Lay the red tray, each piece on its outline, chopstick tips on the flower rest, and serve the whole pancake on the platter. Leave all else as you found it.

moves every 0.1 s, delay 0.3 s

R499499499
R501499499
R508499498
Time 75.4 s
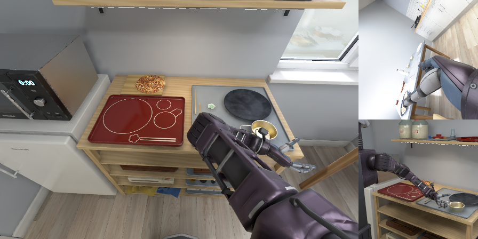C548 R611621319597484515519529406081t513490603i518589604m503590605r489590602l476588586e521580310 E490548

R521498496e512508500
R536496494499499500500e518514498
R549492494498497499500e525518497
R561486493497495498500e533521495
R571477494495492497500e540523492
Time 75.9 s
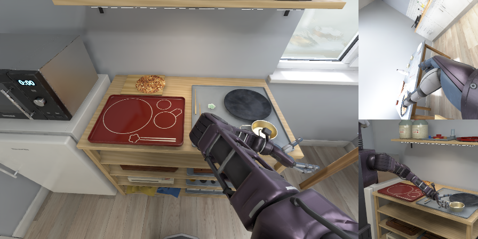C548 R615621318598484515519528406081t513490603i518589604m503590605r489590602l476588586e524582310 E490548

R577465498492488495500e546525488
R579452503488484493500e551525483
R574442512482479490500e554523477
R564433523476475487500e557520472
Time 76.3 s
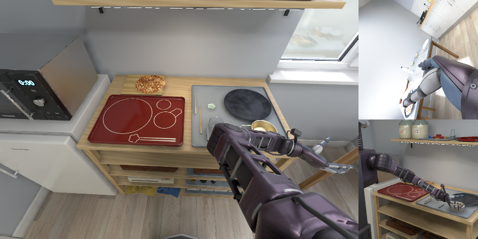C548 R639615316596482522526524406081t513490603i518589604m503590605r489590602l476588586e537590308 E490548

R548429536470472485500e558516468
R528434549463470484500e557511464
R508446558456469482500
R490465563451469480500
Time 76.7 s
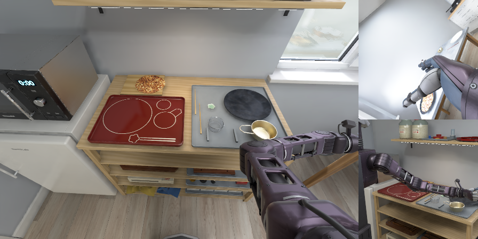C548 R670593323583479552552496415081t513490603i518589604m503590605r489590602l476588586e559599300 E490548

R477489561448470479500e550493461
R468512553447471479500e546488463
R464531541447473480500e541484466
R467544525450476481500e536481470
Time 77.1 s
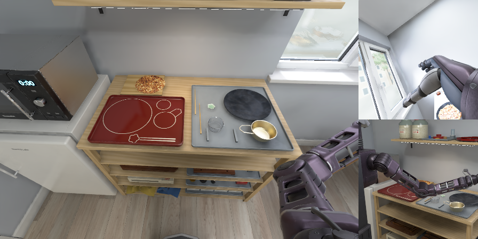C548 R675571347550506586572442462081t513490603i518589604m503590605r489590602l476588586e581601286 E490548

R471551511453478484500e531479475
R477550499458481486500
R483544491465484489500
R488535488473488492500
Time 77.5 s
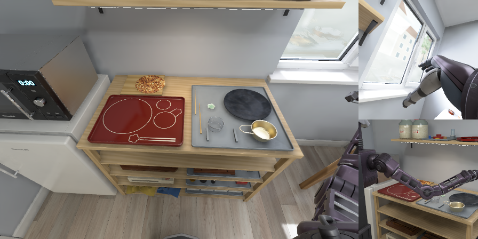C548 R662584364528559576552424540081t513490603i518589604m503590605r489590602l476588586e597595273 E490548

R492525489481492495500
R495513493490495498500
R498504497496498499500
hold
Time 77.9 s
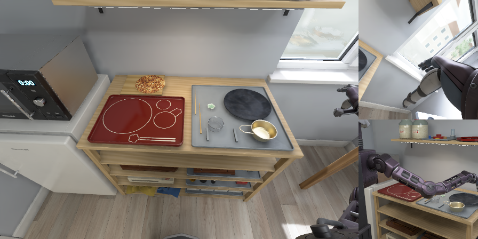C548 R654605361526587542525452584081t513490603i518589604m503590605r489590602l476588586e605588266 E490548

hold
hold
hold
hold
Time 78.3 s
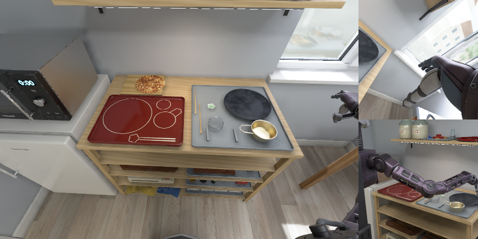C548 R654607360526589537522457588081t513490603i518589604m503590605r489590602l476588586e606587266 E490548

R497498499
hold
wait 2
R498499500
R493498503500498500500
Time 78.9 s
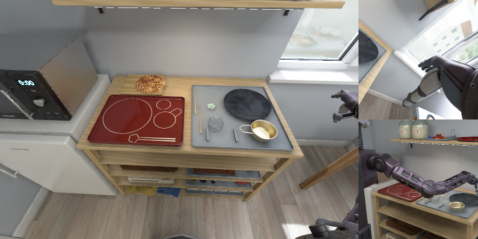C548 R654606359526589537522457588081t513490603i518589604m503590605r489590602l476588586e606587265 E490548

R483496509500495501500e501495504
R469492518500490501500
R453488525499485501500
R438485529499479501500e497495515
R425482530499474500500e496493517
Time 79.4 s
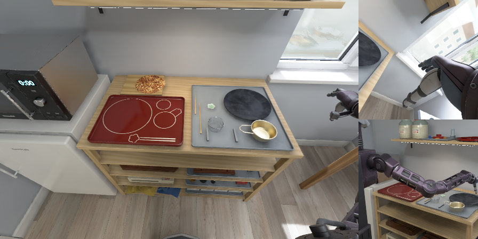C548 R647605364523589539516457589081t513490603i518589604m503590605r489590602l476588586e605587267 E490548

R413479528499470500500e496489520
R401477522499466499500e495488521
R395477512498463498500e494487522
R391477500498459497500e494485522
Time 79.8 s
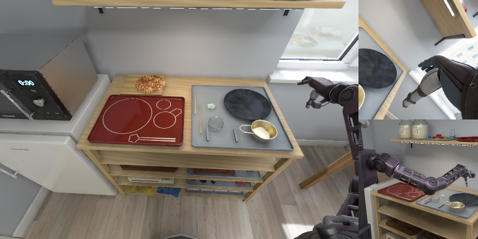C548 R622600374511590542490459591081t513490603i518589604m503590605r489590602l476588586e604585272 E490548

R393479486497458496500e494483521
R399483473496457495500e495481518
R409487461496457495500e495480518
R421491452495458495500e496480515
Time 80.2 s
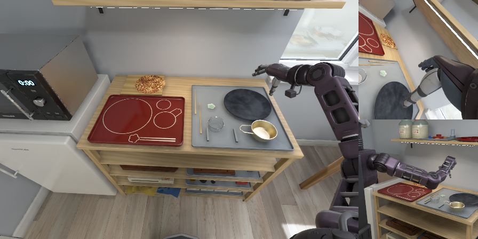C548 R579591378493591540443463574081t513490603i518589604m503590605r489590602l476588586e602579280 E490548

R434494446494460495500e497479513
R448497444494463495500e498480510
R460499446493466496500e498482508
R471499450493471497500e498483507
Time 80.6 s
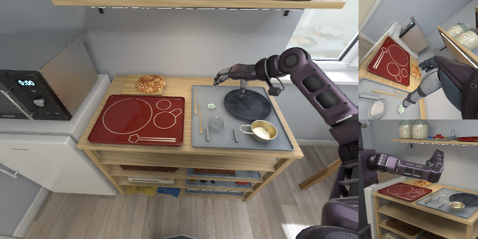C548 R544587361481595525408474530081t513490603i518589604m503590605r489590602l476588586e601571288 E490548

R480499455493475497500e499485505
R487500463494480498500e500490502
R491500472495485499500e500493501
R495499482497491500500e500495501
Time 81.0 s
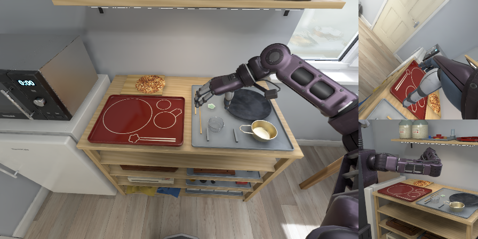C548 R529586340480598508403481489081t513490603i518589604m503590605r489590602l476588586e600563291 E490548

R497499491498496500500e501496500
Re500500500
R499500499
hold
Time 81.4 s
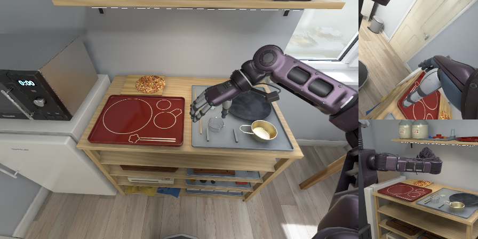C548 R526586329481598499406481472081t513490603i518589604m503590605r489590602l476588586e600559292 E490548

hold
R499499499
hold
Rt500499500i500502500
Rt500493497i500508496m500504498r500502499
Rt499487493i500514492m500512493r500508496l499504497
Rt500483488i500519487m500518488r500515490l499509493
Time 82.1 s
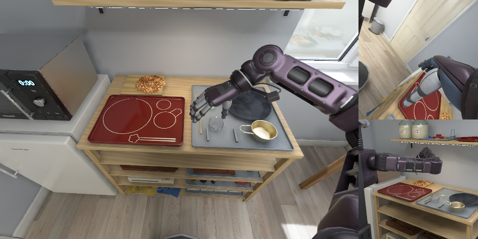C548 R526586329481598498406481472081t513490603i518589604m503590605r489590602l476588586e600560292 E490548

Rt499485488m500514490r500516489l498515486
Ri500511491m500511492
Rt500496496i500504495r500508493l499509491
hold
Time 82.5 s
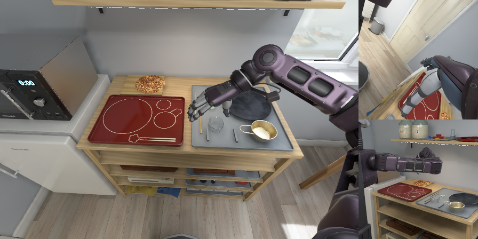C548 R526586329481598498406481472081t512475595i518603597m503603597r489600596l476592583e600559292 E490548

Rt501500500i500498501m500499500r500501500l500503497
R501505503501501500500t501507506i500488509m500487509r500489509l501495505
R505513510503504500500t500511509i500489509l501495505
R510523518505508500500t500511509i500489508m500489508r500489508
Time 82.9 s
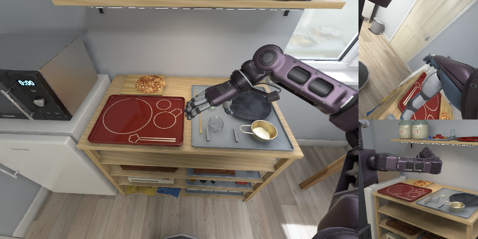C548 R526586329481598498406481472081t512469589i518609590m503611592r489610588l475602574e600560292 E490548

R513531524507511500500t500508505l500496504
R515536528509513499500t500503502i500497501m500499500
R516538531509514499500t500508503i500490504m500495502
R516539531509514499500t500498499i500499500m500499500
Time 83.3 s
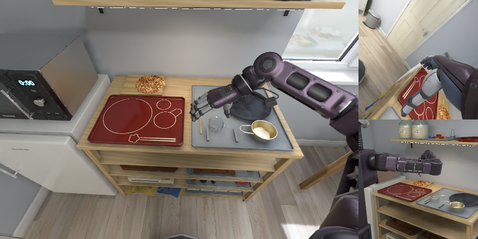C548 R529593335480598504404482479081t512479598i518598599m503598601r489599597l476597579e601561291 E490548

R516540531509514498500t500501500i500502499m500501500e500509497
R515540531510514498500t500511503i500496501m500497500
R515539532510514497500t500499500i500502499m500501500
R515539532509514497500t500506502i500497501m500498501
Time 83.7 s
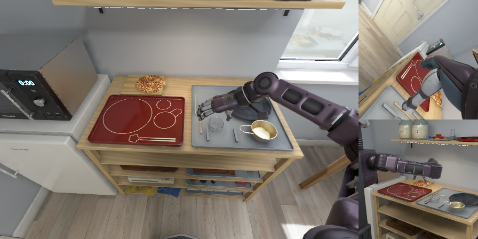C548 R536609348484597519401484496081t513484600i518592602m503595602r489597598l476595581e601566288 E490548

R516539532509514497500t500493498i500505499m500503500
R515538530508514497500t500496498i500503499
R513535528508513496500
R510529524507510497500
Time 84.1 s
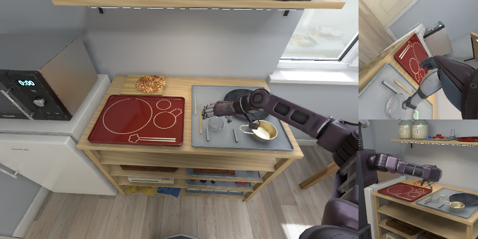C548 R543626362493594534402487514081t513487601i518593601m503595602r489597598l476595581e599572289 E490548

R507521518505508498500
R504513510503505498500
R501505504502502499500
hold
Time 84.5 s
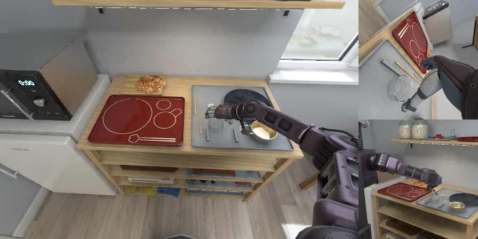C548 R549640374503590543405489528081t513483599i518596600m503597602r489597598l476595581e594579292 E490548

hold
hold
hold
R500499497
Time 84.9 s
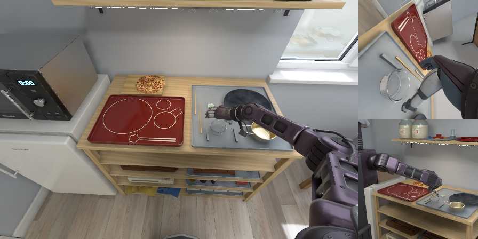C548 R550642376505589545406490531081t513483599i518596600m503597602r489597598l476595581e591582293 E490548

R503500488
R507502478e517492487
R508503474
R507502477
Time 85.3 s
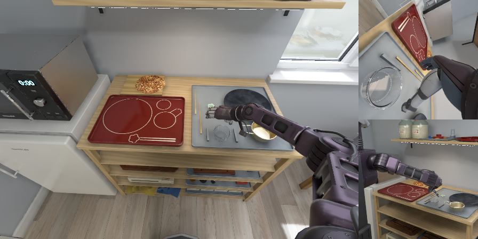C548 R551642375505589545406490531081t513483599i518596600m503597602r489597598l476595581e592581292 E490548

R504501486
hold
hold
hold
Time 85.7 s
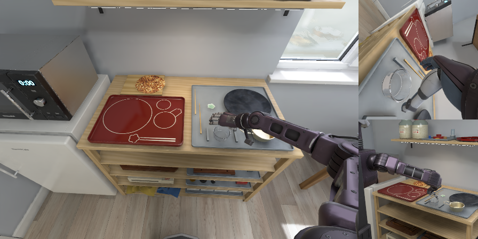C548 R554643366505589545406490531081t513483599i518596600m503597602r489597598l476595581e598578287 E490548

R498499499
R499501499
R500508499
R500517499
R500524499
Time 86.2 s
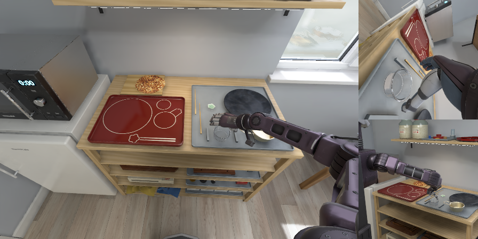C548 R554643365505589545406490531081t513483599i518596600m503597602r489597598l476595581e599578286 E490548

R500526499
R501523499
R501517499
R500510499
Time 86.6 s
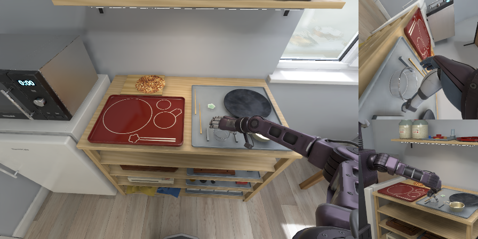C548 R554650366505589545405490531081t513483599i518596600m503597602r489597598l476595581e597582286 E490548

hold
hold
hold
Rt500511505i500490505m500487503r500487504l501486509
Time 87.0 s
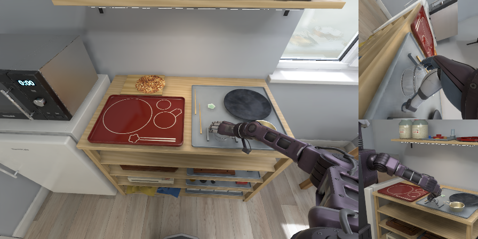C548 R555657365505589545405490531081t513483599i518596600m503597602r489597598l476595581e593588285 E490548

hold
R499499499i500489504r500488503
Rt500505501i500490502m500490501r500488501l500492503
Rt500499500i500502499m500497501r500497500l500501500
Rt500507502i500502500m500496501
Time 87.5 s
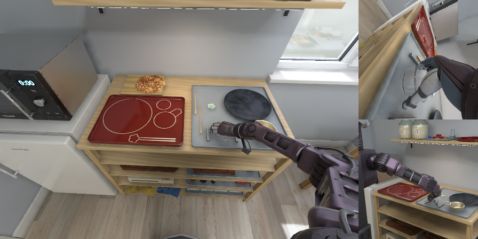C548 R555658365505589545406490531081t512489603i518590604m503588604r489588601l476585587e593588285 E490548

Rt499516503i500501501m500497501
Rt499519503i500494502r501498500
R499494499t499517503i499489503m500490500l500498501
R499484499t499514503i499486504m501489500r501495501l500497501
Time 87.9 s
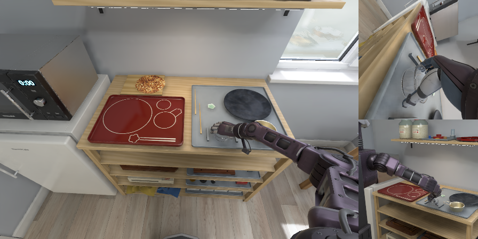C548 R555658365505589545406490531081t513489603i518587604m503584605r489583602l477581589e593588285 E490548

R499473500i499488503
R499466499t499517503i499489503
R499467499i499490503m500491500r501497500e512477501
R499473499e509481501
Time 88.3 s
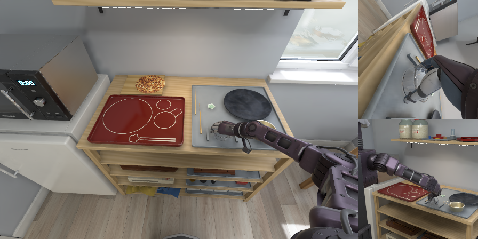C548 R555655365505589545405490531079t513494604i518587605m503584605r489584602l477581589e595586285 E490548

R499482499
hold
R499497499
hold
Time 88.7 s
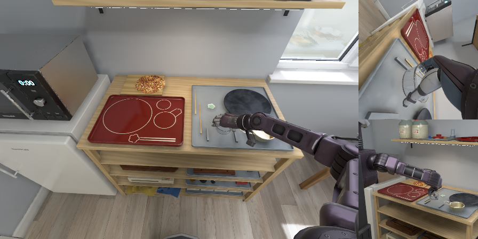C548 R555642365505589545406490531081t513491604i519589604m503584605r489584602l477579590e600577286 E490548

hold
B503498502
B513493510
B527486520
B539480528
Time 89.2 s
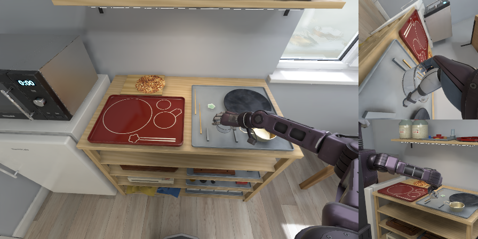C548 R555641365505589545406490531081t513491604i519589604m503584605r489584602l477579590e600576285 E490548

Ri498488503m501492500 B546476533
B549474536
B548475535
B542478530
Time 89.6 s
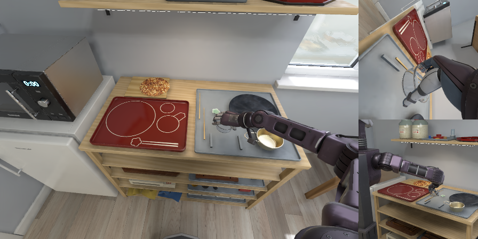C548 R555640366505589545406489531081t513491604i519589604m503584605r489584602l477579590e601577287 E490549

B532483524
B519490514
hold
hold
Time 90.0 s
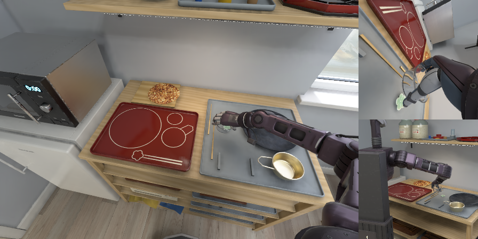C548 R555641365505589544406490531081t512491604i518589604m503584605r489584602l477579590e600576284 E490548

hold
hold
hold
hold
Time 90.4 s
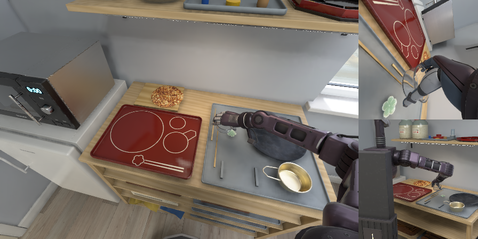C548 R555640365505589545405490531081t512491604i518589604m503584605r489584602l477579590e601576285 E490548

hold
hold
Rt498521503i498488503m501492499r502496501
hold
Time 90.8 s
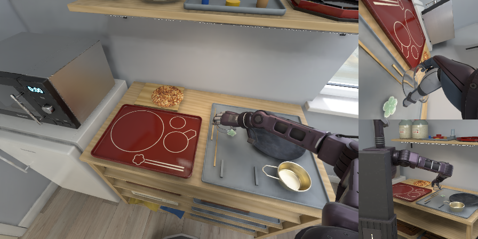C548 R555641365505589544406490531081t512491604i518589604m503584605r489584602l477579590e600576285 E490548

Re502502499
R499498499e503503499
Rt500518503e504505499
Re504506498
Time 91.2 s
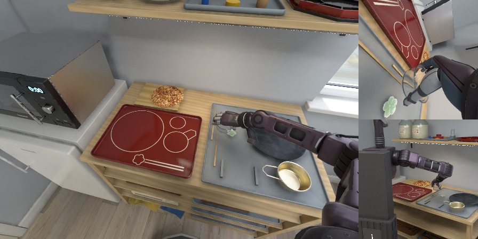C548 R555641365505589545405490531080t512493604i518588605m504583605r490583602l477579590e600576285 E490548

Re505508498
Re505510498
Rt501519504e505511498
Re505511498
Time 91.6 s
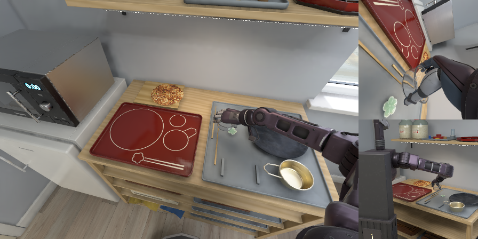C548 R555636365505589545405490531079t511493604i518587605m504582605r490583602l477579590e602574285 E490548

Re504512498
Rt501522504i498490502m500494500r500498500e504513498
Re503512498
R499500499e503512498
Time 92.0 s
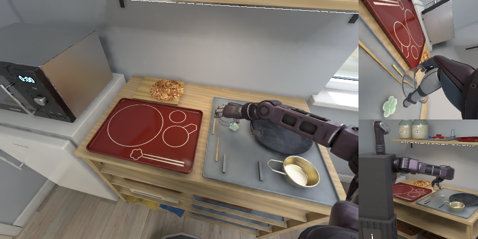C548 R555627365505589545406490531081t512489603i518587605m504583605r490583602l477579590e604569284 E490548

Re502510499
Rt499519503i499489503m500493500r501497501e502509499
hold
R499500499e501504499
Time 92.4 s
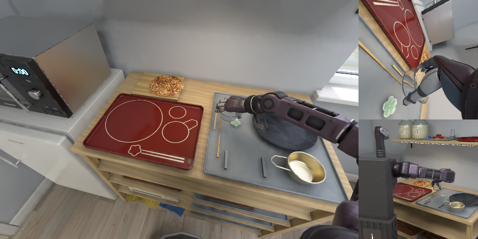C548 R555619365505589545405490531080t513492604i517588605m504583605r489583602l477579590e605566283 E490548

hold
hold
hold
hold
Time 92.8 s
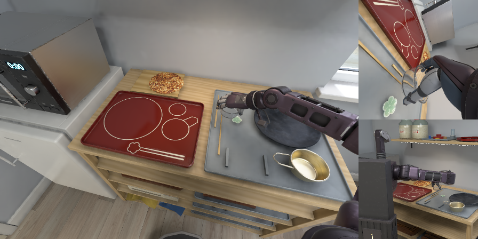C548 R555615365505589545406490531079t513493604i517587605m504583605r489583603l477579590e605565283 E490548

R488498504500499500500
R475497509500498500500
R462497515500497500500t498518503i500490503r501498500
R454497518500496500500
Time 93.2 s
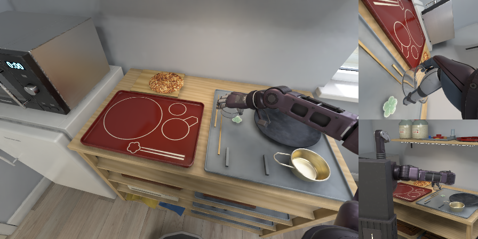C548 R555615365505589545405490531079t513493604i517587605m504583605r489583603l477579590e605565283 E490548

R449498520500496500500
R448498520501496500500
R447499520501495500500
R447499520500495500500
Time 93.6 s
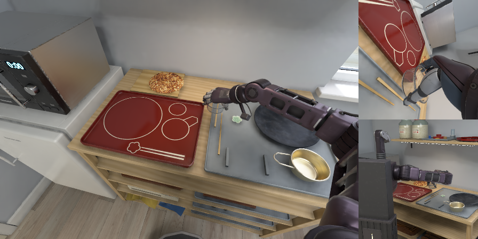C548 R539614372502590544404490526080t512492604i518587605m504583605r490584603l477579590e598568292 E490548

R447500520500496500500e455501528
R450503519501496500500
R459511515501497500500
R470520511500497500500
